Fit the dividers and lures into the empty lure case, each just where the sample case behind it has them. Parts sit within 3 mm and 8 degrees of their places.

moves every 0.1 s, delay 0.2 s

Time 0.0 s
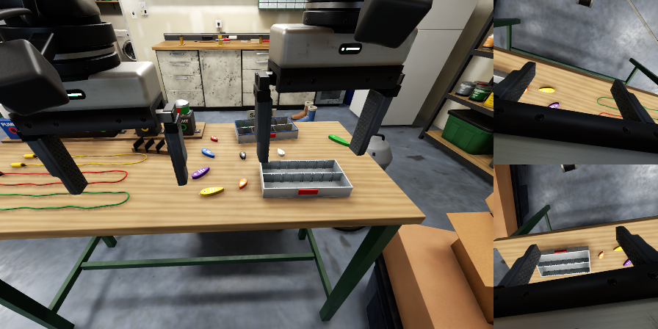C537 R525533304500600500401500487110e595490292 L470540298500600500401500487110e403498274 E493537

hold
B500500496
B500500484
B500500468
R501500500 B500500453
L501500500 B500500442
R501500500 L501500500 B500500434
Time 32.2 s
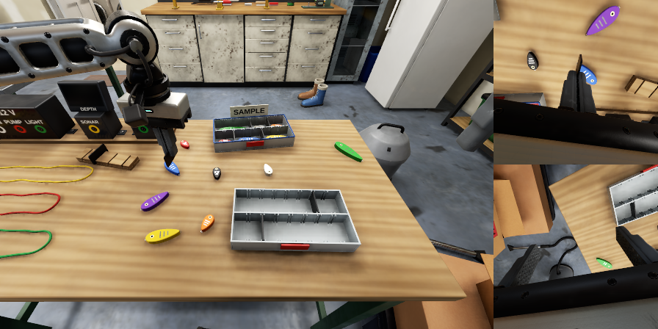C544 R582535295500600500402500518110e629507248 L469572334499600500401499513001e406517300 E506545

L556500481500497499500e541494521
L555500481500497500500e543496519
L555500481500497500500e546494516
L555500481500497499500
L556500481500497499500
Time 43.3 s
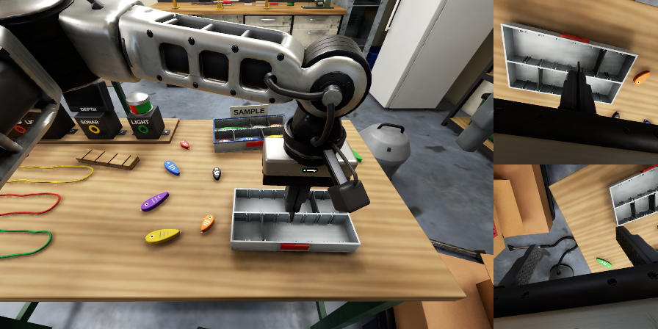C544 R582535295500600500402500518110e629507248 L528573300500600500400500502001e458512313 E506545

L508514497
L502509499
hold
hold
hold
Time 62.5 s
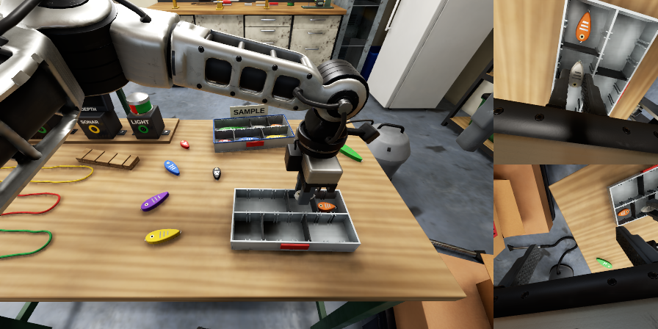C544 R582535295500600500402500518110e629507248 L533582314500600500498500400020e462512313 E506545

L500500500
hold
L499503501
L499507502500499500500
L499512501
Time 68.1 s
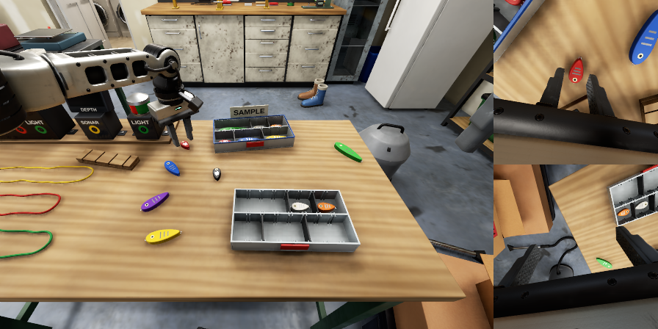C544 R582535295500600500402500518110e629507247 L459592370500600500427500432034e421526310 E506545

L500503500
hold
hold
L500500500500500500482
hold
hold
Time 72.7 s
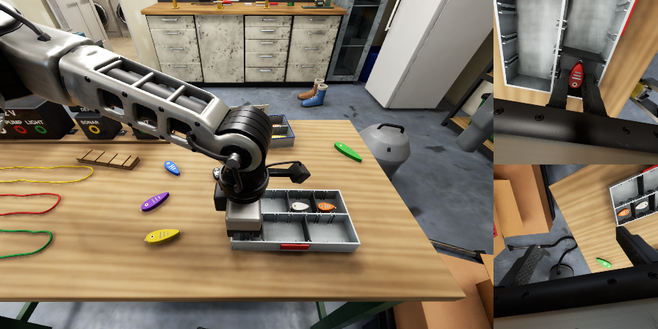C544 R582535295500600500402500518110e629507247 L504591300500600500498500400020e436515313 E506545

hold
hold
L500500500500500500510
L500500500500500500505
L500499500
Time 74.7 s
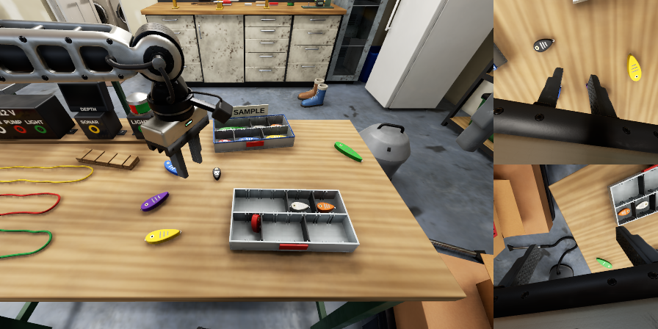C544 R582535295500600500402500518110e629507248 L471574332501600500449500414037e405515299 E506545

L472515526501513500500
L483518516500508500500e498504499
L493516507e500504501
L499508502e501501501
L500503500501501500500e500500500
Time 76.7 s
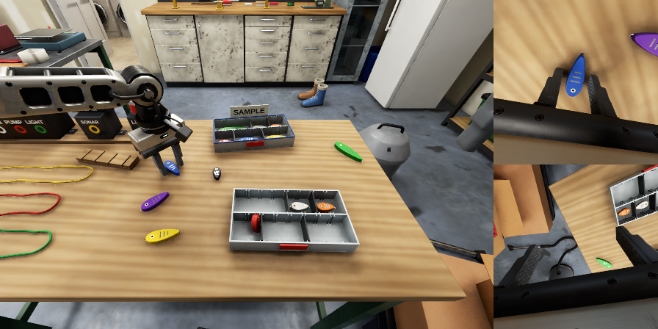C544 R582535295500600500402500518110e629507248 L456593346500600500430500428037e403523299 E506545

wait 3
L500500500500500500494
hold
hold
L501495500
L501488500
L501477500
L502470498
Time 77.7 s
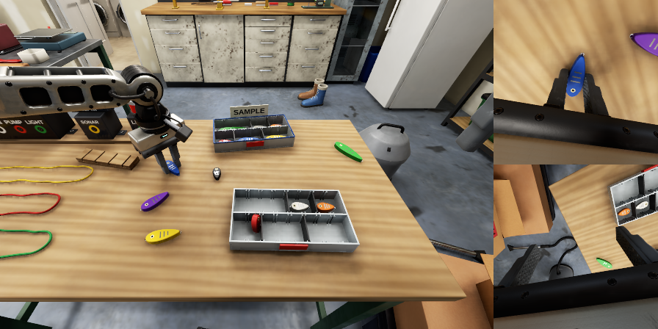C544 R582535295500600500402500518110e629507248 L456592345500600500430500428023e403522299 E506545

L513466491500496500500
L526468482499491500500
L538479474499488500500
L545491469500485500500e520489512
L548497467500484500500e525488514
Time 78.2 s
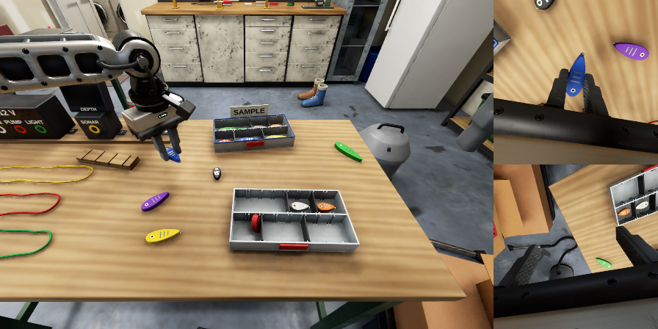C544 R582535295500600500402500518110e629507248 L464576340500600500437500423023e406516300 E506545

L549499467500484500500
L549500467500484500500
L549501466500484499500
L548500466500484499500
L548500467499484500500e544491512
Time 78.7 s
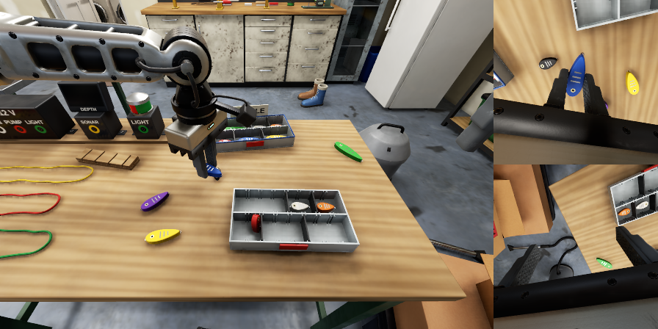C544 R582535295500600500402500518110e629507248 L490575323499600500461500408023e422511308 E506545

L549501467499483500500e548491510
L547503468500484500500e548494507
L541507472500486499500e544498504
L533512478500489499500
L520515486500493499500
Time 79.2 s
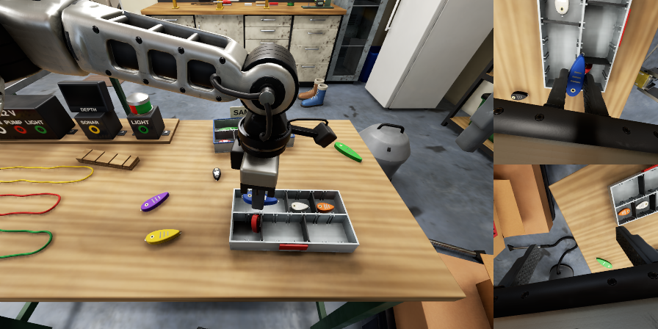C544 R582535295500600500402500518110e629507248 L515576305499600500489500401023e447508312 E506545

L509515494
L503509498500499500500
hold
hold
hold
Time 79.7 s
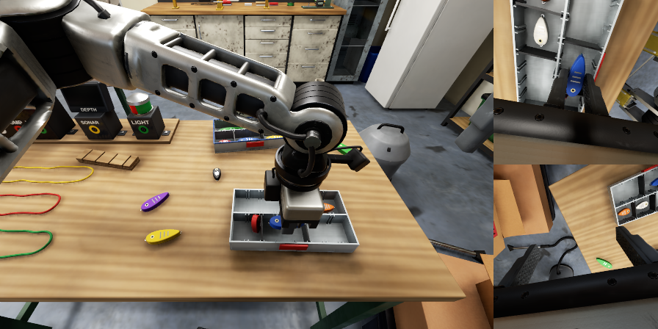C544 R582535295500600500402500518110e629507247 L523582300500600500498500400023e454510313 E506545

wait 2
L498503501
L497506501
L497511500
L498515499
L500517500
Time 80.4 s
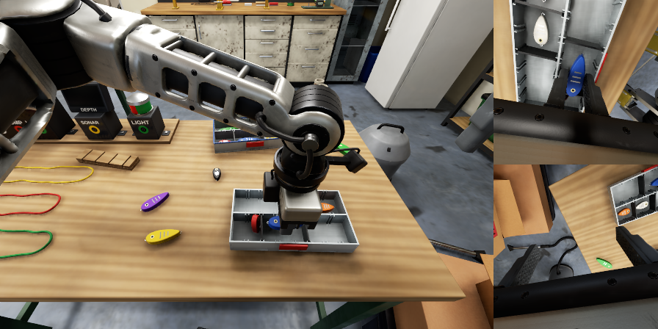C544 R582535295500600500402500518110e629507247 L522584300500600500498500400023e454511313 E506545

L500516500
L500513500
L500509500
hold
L500501500
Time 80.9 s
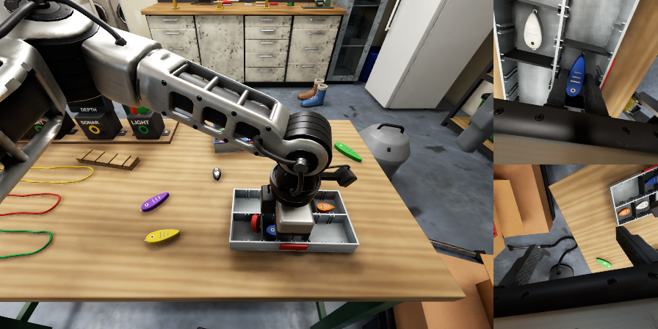C544 R582535295500600500402500518110e629507247 L522592300500600500498500400023e455515314 E506545

hold
hold
hold
hold
hold
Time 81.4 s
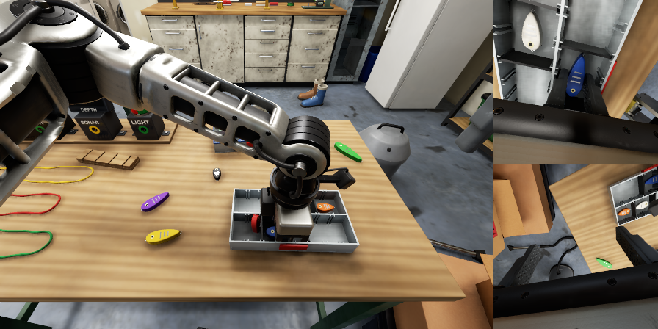C544 R582535295500600500402500518110e629507248 L522592300500600500498500400023e455515314 E506545

hold
L500501500500500499510
L500501500500500499504
L500501500500500500500
hold
hold
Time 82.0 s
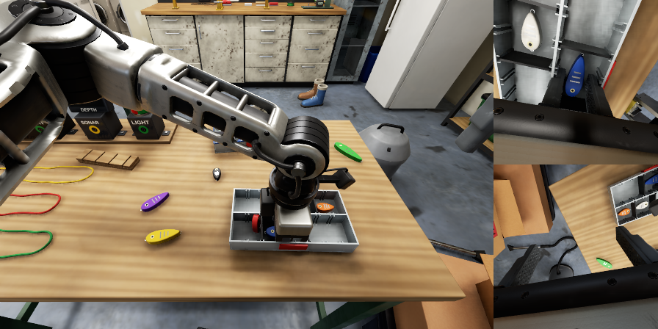C544 R582535295500600500402500518110e629507247 L522593300500600500498500400027e454515314 E506545

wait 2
L500495500
L500490500
L500484500
L500479501
L500473501500501500500
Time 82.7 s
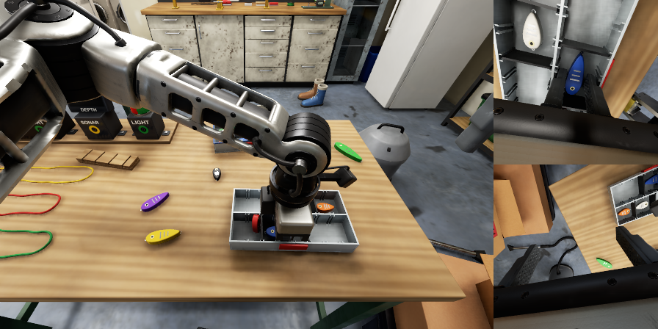C544 R582535295500600500402500518110e629507248 L522590300500600500498500400027e454514314 E506545

L499469501500504499500
L494477502502519497500
L489491503503536494492
L486500504504545493500e471507500
L486502504504547493500e469509499
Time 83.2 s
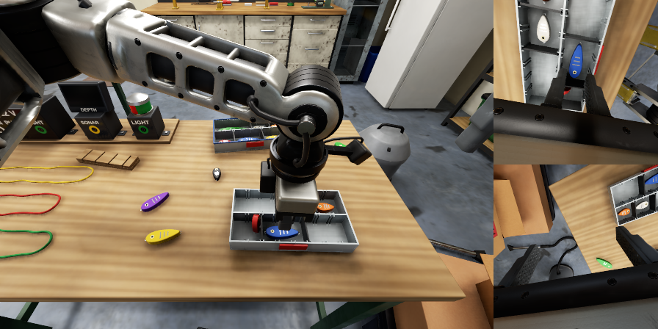C544 R582535295500600500402500518110e629507248 L520577301503600502479502402022e446509313 E506545

L486502504504547493500e468512498
L486502504503548493500e468514497
L486502503504547493500e470515496
L487502502504546493500e472515495
L488502502503541494500e478511494
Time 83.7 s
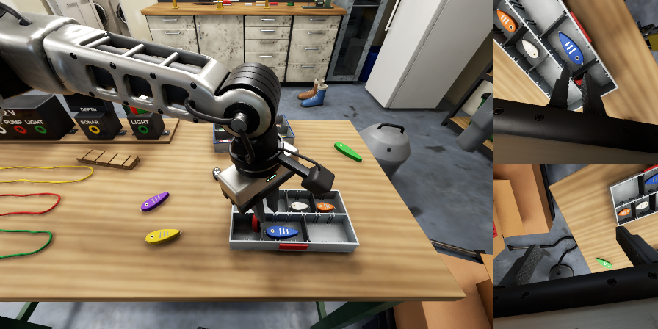C544 R582535295500600500402500518110e629507247 L512578303518598499413515453019e430516312 E506545

L490502502503534495500
L493503501502523496500
L497506499501514498500
L500506499
L500503500500502500500
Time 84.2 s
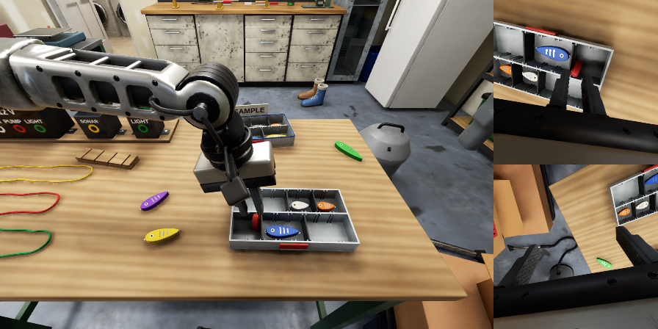C544 R582534295500600500402500518110e629507248 L507578304525596491404526511019e422520309 E506545

hold
L500500500
hold
L501502500
L501503500
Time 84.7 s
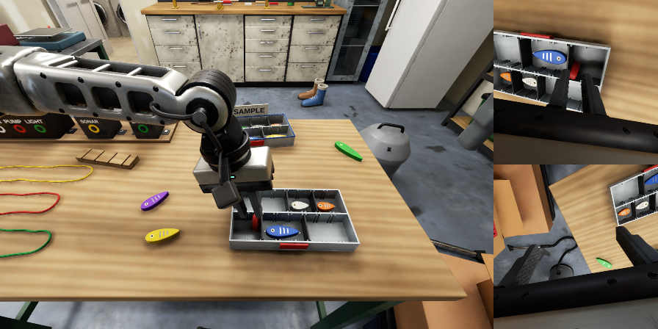C544 R582534295500600500402500518110e629507248 L507580303525596490405526515019e422521310 E506545

L502505500
L502505500
L502505500
L502505499
L502506499
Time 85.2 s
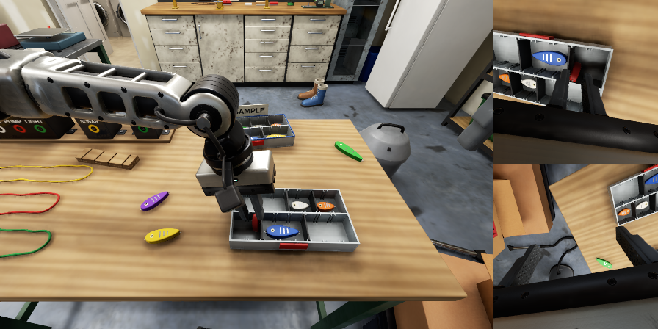C544 R582534295500600500402500518110e629507248 L508582303525596490404526514019e423522310 E506545

L502506499
L501505500
L501505500
hold
hold
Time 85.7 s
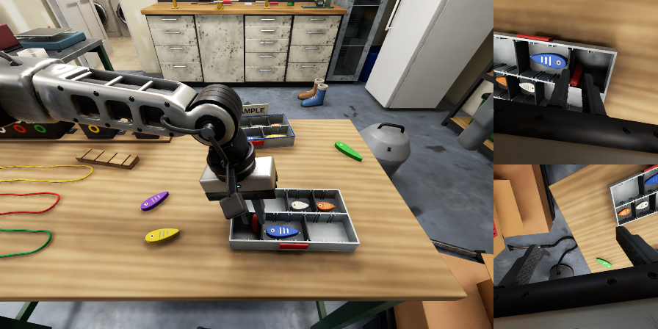C544 R582534295500600500402500518110e629507248 L509585303525596490404526514019e424524311 E506545

L500500500
hold
hold
L500500500500500500490
hold
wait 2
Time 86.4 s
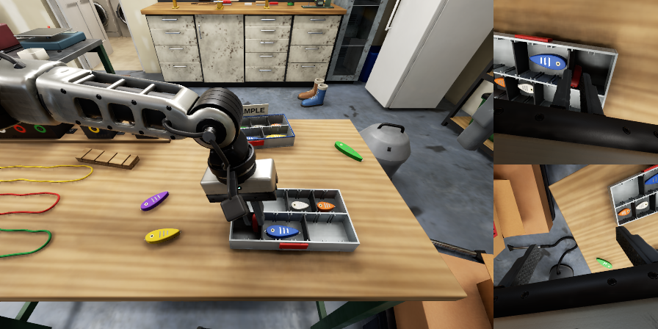C544 R582534295500600500402500518110e629507248 L509585303525596490404526514011e424524311 E506545

L500500500500500500497
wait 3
L500499500
L500498499
L499495499
L498493499
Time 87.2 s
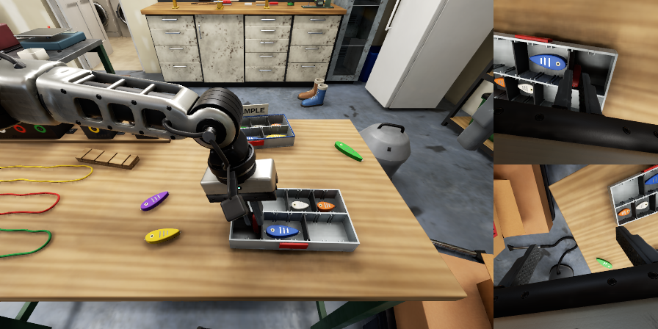C544 R582534295500600500402500518110e629507248 L509585303525596490404526514011e424524311 E506545

L498490499
L498487499
L498486499
L498485499
L498486499
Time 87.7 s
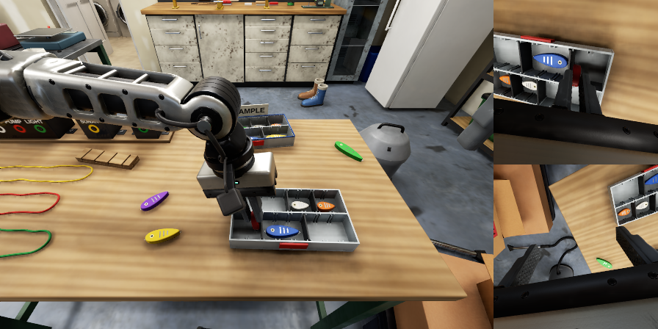C544 R582534295500600500402500518110e629507248 L508580302525596490405526514011e422521310 E506545

L498490499
L499494499
hold
hold
hold
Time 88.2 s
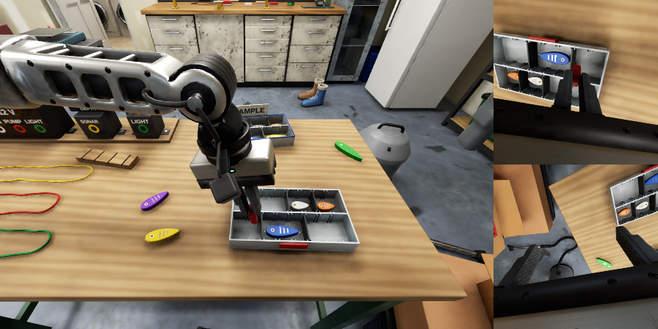C544 R582534295500600500402500518110e629507248 L507575302525596490404526514011e422519309 E506545

L497500502501500499500
L493500503503500497500
L486501505505499493500
L481501507507499491500
L477501509509500489500e459507475
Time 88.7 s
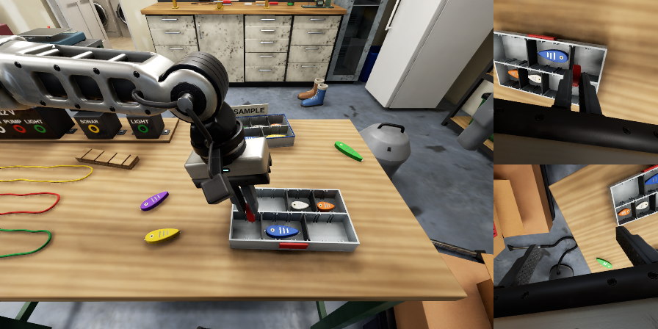C544 R582534295500600500402500518110e629507248 L504575303529595494406530515011e416520307 E506545

L475500510510500488500
L473500510510499487500
L473500509510499487500
L474501510510499487500
L475502510510499487500
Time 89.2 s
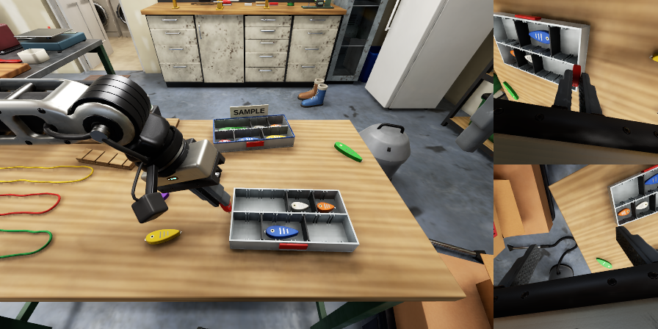C544 R582535295500600500402500518110e629507247 L491575308550586511414547521011e393526288 E506545

L480509508509499488500
L486516506508499490500
L493519503506500492500
L498519501505500494500
L500517501
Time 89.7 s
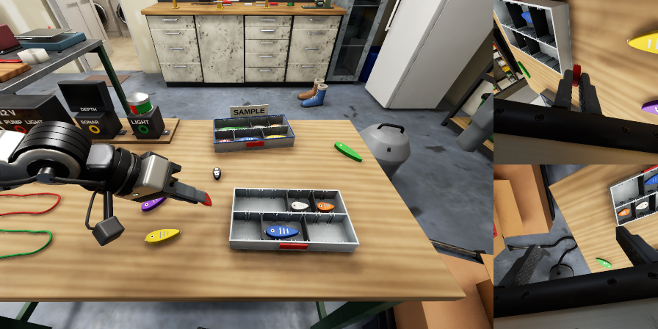C544 R582535295500600500402500518110e629507248 L482581312566571524425560528011e381531269 E506545

L500514500
L500509500
L500506500
hold
hold
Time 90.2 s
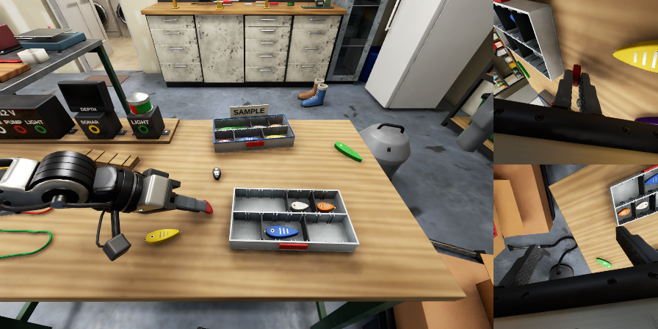C544 R582535295500600500402500518110e629507248 L482587312568569526427561530011e381533268 E506545

L500501500500500500506
hold
L500500500500500500507
hold
L500500500500500500506
